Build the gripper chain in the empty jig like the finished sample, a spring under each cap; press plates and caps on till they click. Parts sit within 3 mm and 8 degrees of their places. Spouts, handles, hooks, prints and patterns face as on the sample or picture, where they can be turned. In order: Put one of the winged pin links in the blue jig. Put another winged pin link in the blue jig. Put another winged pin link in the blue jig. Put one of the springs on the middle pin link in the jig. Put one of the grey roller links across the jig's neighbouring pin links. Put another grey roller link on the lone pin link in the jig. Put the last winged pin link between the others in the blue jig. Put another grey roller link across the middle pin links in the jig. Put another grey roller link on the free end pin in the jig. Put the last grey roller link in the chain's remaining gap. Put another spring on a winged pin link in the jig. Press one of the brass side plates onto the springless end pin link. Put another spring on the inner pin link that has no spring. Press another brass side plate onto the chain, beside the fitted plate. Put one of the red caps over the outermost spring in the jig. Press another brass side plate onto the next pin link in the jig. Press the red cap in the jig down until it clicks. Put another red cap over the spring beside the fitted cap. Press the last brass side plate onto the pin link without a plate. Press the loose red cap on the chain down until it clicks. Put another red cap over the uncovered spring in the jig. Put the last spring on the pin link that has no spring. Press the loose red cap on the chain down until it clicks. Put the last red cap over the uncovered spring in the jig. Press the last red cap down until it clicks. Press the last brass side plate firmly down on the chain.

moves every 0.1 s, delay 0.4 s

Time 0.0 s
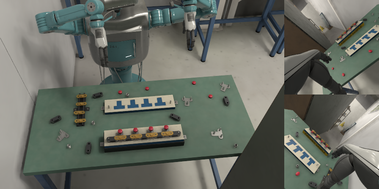C551 R453721488500600500515500401096t515488623i521606624m504606625e382701524 L555729529500600500485500599096t515512623i521394624m504394625e592727592

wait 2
R500501500 L500501500
Re499498500 Le500498503
Re498496501 Le501496504
R500500500e498494501 L500500500e501495505
Re498494501 Le501494506
Re497493502 Le501493507
Re497492502 Le501492508
R500501500e497490502 Le501491509
Re496489502 L500501500e501490510
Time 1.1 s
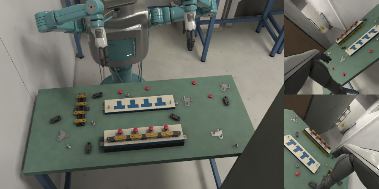C551 R453721489500600500515500401096t515488623i521606624m504606625e381699524 L555729529500600500485500599096t515512623i521394624m504394625e592726594

Re496489502 Le501489511
Re497488502 Le501488511
Re497487503 Le501487511
Re497487503 Le500486511
Re497488502 Le500487510
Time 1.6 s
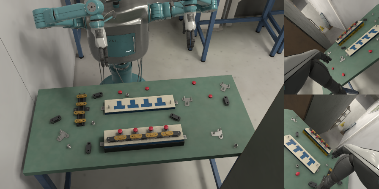C551 R453721488500600500515500401096t515488623i521606624m504606625e380694526 L555730529500600500485500599096t515512623i521394624m504394625e593721598

Re497487502 Le500486510
Re497486503 Le500484511
Re498487503 Le500484510
Re498488502 Le500486509
Re498488502 Le500485508
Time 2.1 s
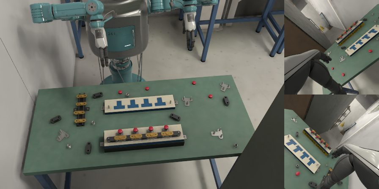C551 R453721488500600500515500401096t515488623i521606624m504606625e378688527 L555730529500600500485500599096t515512623i521394624m504394625e593714603

Re499487502 Le500484508
Re499487502 Le500484508
Re499487502 Le500484507
R500500500e499487502 Le500483507
Re499487501 Le500482507
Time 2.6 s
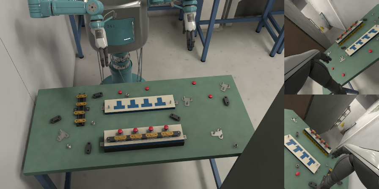C551 R453721488500600500515500401096t515488623i521606624m504606625e377681528 L555730529500600500485500599096t515512623i521394624m504394625e593706608

Re500487501 L500499501e500481506
R500500501e500486502 Le499481506
Re500488501 Le500483504
R500500500e500491501 Le500487503
Re500493501 Le500489502
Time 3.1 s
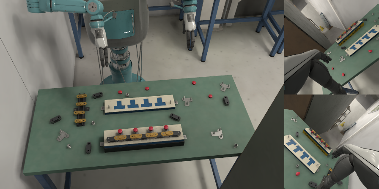C551 R453721488500600500515500401096t515488623i521606624m504606625e377674529 L555730529500600500485500599096t515512623i521394624m504394625e593697612

Re500495501 Le500491502
R500498500e500495501 Le500492501
Re500496500 L500498500e500495501
Le500496501
hold
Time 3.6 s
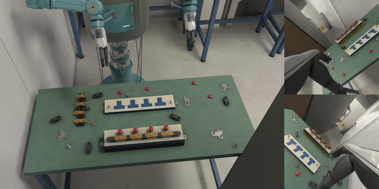C551 R453721488500600500515500401096t515488623i521606624m504606625e377669530 L555730529500600500485500599096t515512623i521394624m504394625e593689614

hold
hold
hold
hold
B503502500
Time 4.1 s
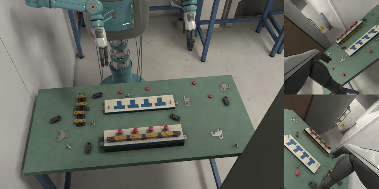C551 R453721488500600500515500401096t515488623i521606624m504606625e377667530 L555729529500600500485500599096t515512623i521394624m504394625e592687614

B509508499
B518516498
B527523496
B535529496
B540535495
B545539494
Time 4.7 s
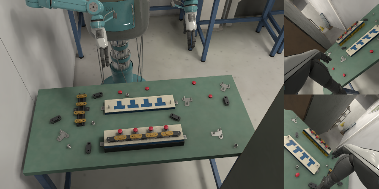C551 R454721487500600500515500401096t515488623i521606624m504606625e378667528 L557729527500600500485500599096t515512623i521394624m504394625e594687613

B548541494
B549542494
B549542494
B548540494
B545538495
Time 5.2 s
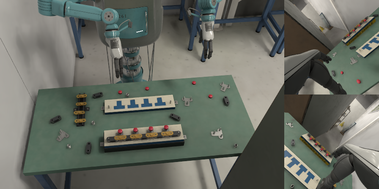C551 R473721468500600500513500401096t515488623i521606624m504606625e396667513 L577729507500600500487500599096t515512623i521394624m504394625e613687594

B540534495
B534529496
B526523497
B518516498
B510509498
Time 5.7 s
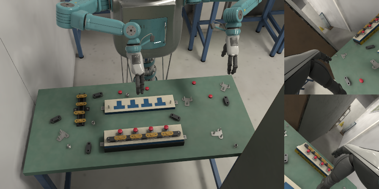C551 R496721445500600500511500401096t515488623i521606624m504606625e420667491 L600730481500600500489500599096t515512623i521394624m504394625e639687567

hold
hold
hold
hold
L501501499
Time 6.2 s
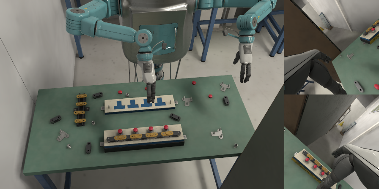C551 R505721435500600500510500400096t515488623i521606624m504606625e432667481 L610730470500600500490500600096t515512623i521394624m504394625e651687554

hold
hold
hold
R501500500500500499500
R504501502501501497500
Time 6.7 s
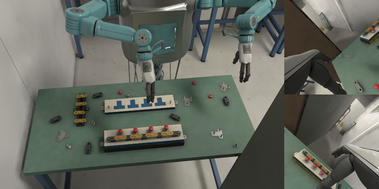C551 R505721436500600500510500400096t515488623i521606624m504606625e431667481 L609729471500600500490500600096t515512623i521394624m504394625e651687554

R507502504503502494500
R511503506505503490500
R516504508508505485500e496507499
R520504510510507481500e496508499
R523502512512509478500e495510499
R526500514515511476500e496512498
R528496514518512473500e495515498
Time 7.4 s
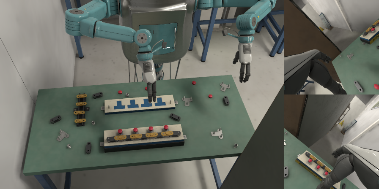C551 R508721437508600503507503400096t515488623i521606624m504606625e431669480 L609729471500600500490500600096t515512623i521394624m504394625e651687554

R529491514520514469500e492517499
R529487514524517467500e490519500
R528481513528519465500e492519500
R525475509533520464500e490521501
R521469505537521463500e489523502
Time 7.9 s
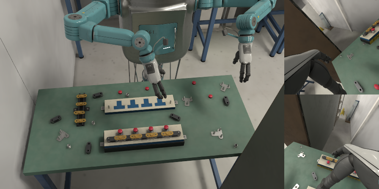C551 R522721444548585521496527404096t515488623i521606624m504606625e429674480 L609729471500600500490500600096t515512623i521394624m504394625e651687554

R515464499541522462500e489523503
R507461493544522461500
R499461486548522460500
R490461479552521459500
R481464473554519457500
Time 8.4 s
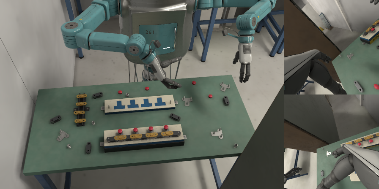C551 R537708450593524526499575434096t515488623i521606624m504606625e424684480 L609730471500600500490500600096t515512623i521394624m504394625e651687554

R471468467556518456500e487526510
R462475462557516454500
R454482460557513452500
R446490458556512450500e487524514
R439498459555511447500e486521516
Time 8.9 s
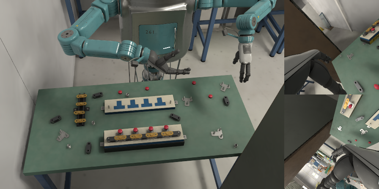C551 R535685440584452475550586505096t515488623i521606624m504606625e418696483 L609729471500600500490500600096t515512623i521394624m504394625e651687554

R433503463552510443500e486520517
R427507469548511438500e485519519
R421510476543512435500e484517521
R417512483538515436500e484513521
R416516489533519443500
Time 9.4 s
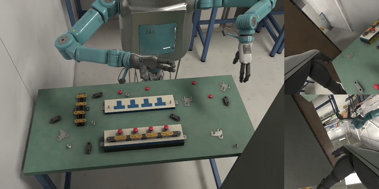C551 R508678416528467410594490532096t515488623i521606624m504606625e411708489 L609729471500600500490500600096t515512623i521394624m504394625e651687554

R422523492529522456500
R432529495528522471500e491502512
R442533498528519483500e494502509
R453534503528514491500e496501506
R462533508528509494500e496499505
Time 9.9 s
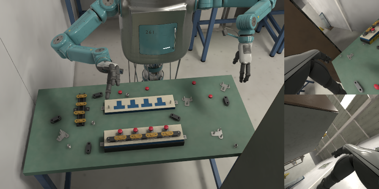C551 R466686404502530405527408472096t515488623i521606624m504606625e403716500 L609729471500600500490500600096t515512623i521394624m504394625e651687554

R470531513527506494500e496499505
R477528517526503494500e496498505
R484526520524500494500e496499505
R488522522523497495500e496499505
R490518524521496495500e496499505
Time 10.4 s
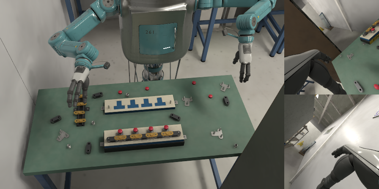C551 R437704405493573432485432428096t515488623i521606624m504606625e399716505 L609729471500600500490500600096t515512623i521394624m504394625e651687554

R489514526520496496500e496498505
R485511528519497497500e496499505
R480506527517498499500e497499504
R476503524514500501500e497500505
R475500519511502502500e498499503
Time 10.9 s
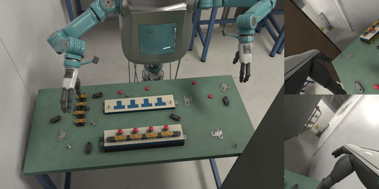C551 R428718417501595468481469407096t515488623i521606624m504606625e396715508 L609729471500600500490500600096t515512623i521394624m504394625e651687554

R477499515508503503500e498500503
R482500512506502503500e498500503
R487500509504502502500e499500502
R493499505
hold
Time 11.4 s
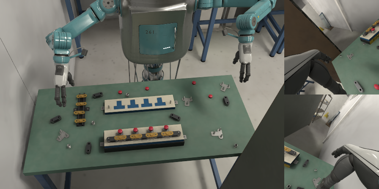C551 R418721431503600495482496402096t515488623i521606624m504606625e394715511 L609729471500600500490500600096t515512623i521394624m504394625e651687554

hold
hold
Lm500501500
Li498500500m500515500
Li496500500m500547485
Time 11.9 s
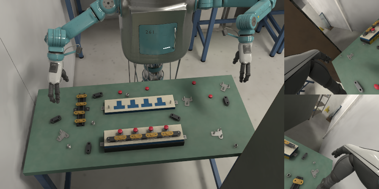C551 R412721435500600501480501402096t515488623i521606624m504606625e394715512 L609729471500600500490500600096t515512623i521394624m504394625e651687554

Li495500500m501556465
Li496500500m502544453
Lm502519463
hold
hold
Lm500501498
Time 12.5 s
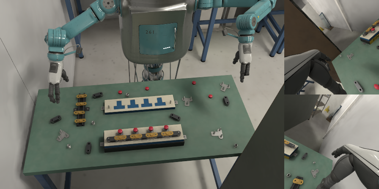C551 R412721435500600501480501402096t515488623i521606624m504606625e394715512 L609729471500600500490500600077t515512623i517395624m505446603e651687554

Rm500499500
Ri498500500m500485500
Ri496500500m500453485
Ri495500500m501444465
Ri496500500m502456453
Rm502481463
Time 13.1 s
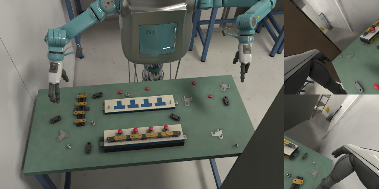C551 R412721435500600501480501402096t515488623i521606624m504606625e394715512 L609729471500600500490500600072t515512623i516395624m506457575e651687554

hold
hold
Rm500499498
R499504499500502500500t500505501i500490501 L500503502t500495501i500510501
R498509498500504500500t500511501i500484501 L500508505t500489501i500516501
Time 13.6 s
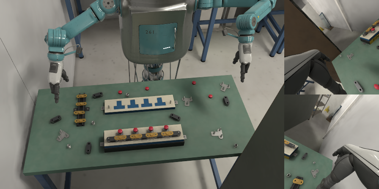C551 R412721435500600501480501402072t515488623i516605624m506545578e394715512 L609729471500600500490500600072t515512623i516395624m506457575e651687554

R496517496500507500500t500512501i500484501 L500516510500501500500t500488501i500516501
R495525493500511500500t500513500i500487500 L501524514500502500500t500487500i500513500
R494531491500514500500t500512500i500493500 L501530517500502500500t500488500i500507500
R493533491500515500500t500512500i500494500 L501531518500502500500t500488500i500506500
R493533491500515501500t500503500 L501531518500502500500t500497500
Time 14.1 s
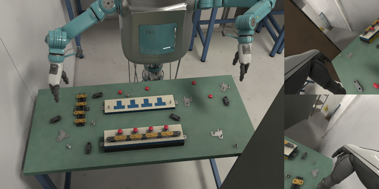C551 R411723434500600501476501403058t515495624i516593625m506543575e394716512 L609732472500600500490500600058t515505624i516407625m506457575e651687555

R493533491499515501500t500505500i500492500m500500498 L501530518500502500500t500495500i500508500m500500498
R493533491499515500500i500498500m500500499 L501531518500502500500i500502500m500499500
R493533491499515500500i500497500 L501532518500502500500i500503500
R493534492500515501500i500502500m500500501 L501532518500502500500i500498500m500500501
R493534491500515501500 L501532518500502500500
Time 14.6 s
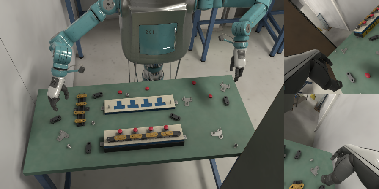C551 R408739430500600502453502412038t515509624i516582625m506543575e396722513 L610747481500600500494500600038t515491624i516418625m506457575e651693564

R493533491500515501500 L501533518500502500500
R494533491499515500500 L501533518500502501500e500496507
R494533491499515500500 L501532517500502501500e500494502
R493533491499514501500 L501530516500502500500e500496499
R494532492500514501500 L501525513e501498496
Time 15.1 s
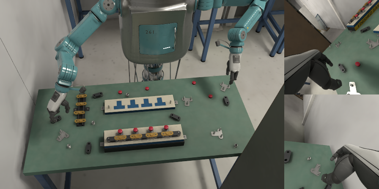C551 R404757425500600501431501428034t515513624i516580625m506543574e402729511 L610764490500600500498500600034t515487624i516420625m506456574e650697572

R494530493500513501500 L501519510e501498494
R495525494500510500500 L501513505
R496519495499507500500 L500508502
R498513497499505500500
R499508499 L500501500
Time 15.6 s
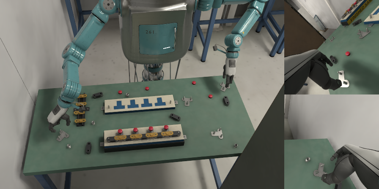C551 R401774421500600501414500449034t515513624i516580625m506543574e410735506 L611779498500600500500500600034t515487624i516420625m506456574e650695574

hold
R500501500 L500500500500501500500
hold
hold
hold
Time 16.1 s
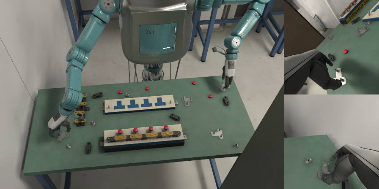C551 R400782419500600500410500457034t515513624i516580625m506543574e415737503 L611782499500600500500500600034t515487624i516420625m506456574e650695572

hold
L500505501
L500511501501500500500
L499515501
L500515500
L500511500
L500507500
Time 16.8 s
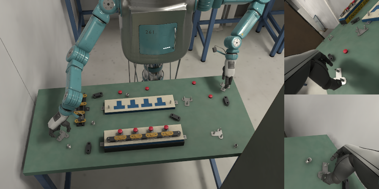C551 R400782419500600500410500457034t515513624i516580625m506543574e415737503 L611782499500600500501500600034t515487624i516420625m506456574e650695572

hold
hold
L500500500
Lt500494500i500505500
Lt500490500
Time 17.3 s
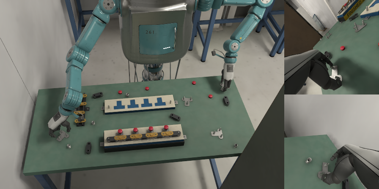C551 R400782419500600500410500457034t515513624i516580625m506543574e415737503 L611788500500600501501499600034t515487624i516420625m506456574e651696567

Lt500495500
Lt500496500i500504500
Lt500500499i500502500
Lt500495499i500506499m500500498
Lt500491499i500509499m500500497
Lt501490499i501510499m500500497
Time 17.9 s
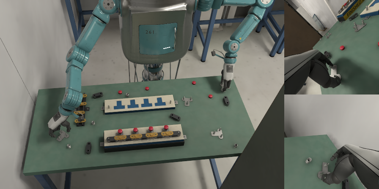C551 R400782419500600500410500457034t515513624i516580625m506543574e415737503 L611789500500600501501499600026t515481624i516424625m506456574e651696566

Lt501489499i501510499m500500497
Li501511498m500500497
Lt500489498m500500497
Lm500500497
hold
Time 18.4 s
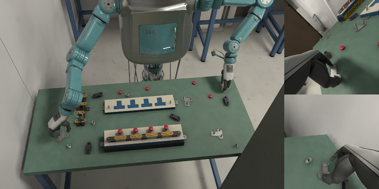C551 R400782419500600500410500457034t515513624i516580625m506543574e415737503 L611789500500600501501499600024t515480624i515426625m506456572e651696566

Lm500500497
L500499500
L500496500m500500497
L498491499500502500500
L492485498500505500500
L484481496500510500500m500499498
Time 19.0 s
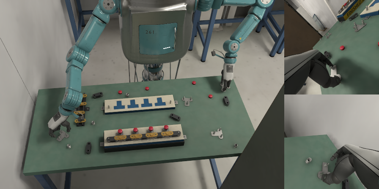C551 R400782419500600500410500457034t515513624i516580625m506543574e415737503 L611789500500600501501499600024t515480624i515426625m506456566e651696566

L477478494500515499500
L473480492500519499500
L471485492500520500500
L470491492499520500500
L470495492499520500500
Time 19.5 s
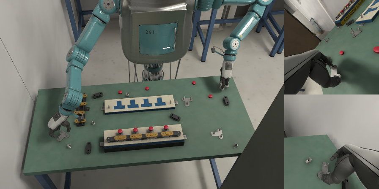C551 R400782419500600500410500457034t515513624i516580625m506543574e415737503 L606782498500600501511499599024t515480624i515426625m506456563e651695568

L471498492500520500500
L471499492500519500500
L471500492499519499500
L471500492499520499500
L471500492500520500500
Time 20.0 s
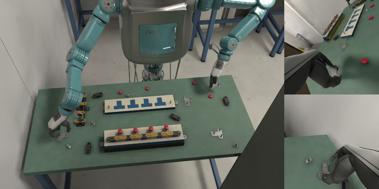C551 R400782419500600500410500457034t515513624i516580625m506543574e415737503 L591776494501600499545500589025t515480624i515426625m506455563e651696560

L471499492500520500500
L471500492499519500500
L471500492499519500500
L471500492499520500500
L472499492499520500500
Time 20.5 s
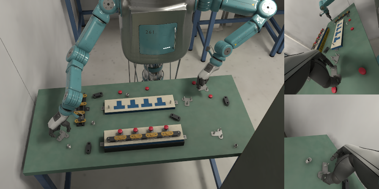C551 R400782419500600500410500457034t515513624i516580625m506543574e415737503 L576776490502600499574500568025t515480624i515426625m506455563e649698544

L472500492500519500500
L471500492500519500500
L471500492499520500500
L471499492499520500500e473492466
L472499492499520500500
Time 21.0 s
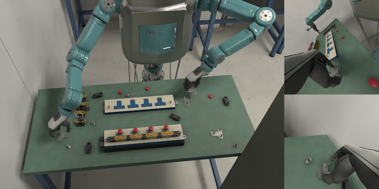C551 R400782419500600500410500457034t515513624i516580625m506543574e415737503 L561776485501600496593500538025t515480624i515426625m506455563e643698525

L472500492499520500500
L471500492499520500500
L471500492499519500500
L471500492499519501500
L471500492499520501500
